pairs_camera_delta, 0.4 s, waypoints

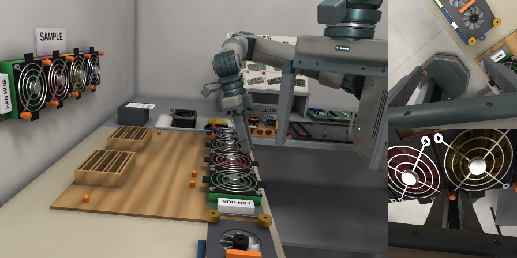R 164 57 926, 26 95 16, 40 -26 88, 25. L 205 29 477, -6 95 30, -83 -22 51, 128. Base. Camera 385, 6 -95 -30

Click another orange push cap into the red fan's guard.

R: position x=-39 y=-42 z=+19 rotation rx=-0.2 ry=+0.7 rz=+0.4 | L: position x=+0 y=+0 z=+0 rotation rx=-0.2 ry=+0.2 rz=+0.2 | base forward=+0 left=+0 turn_left=+0.0
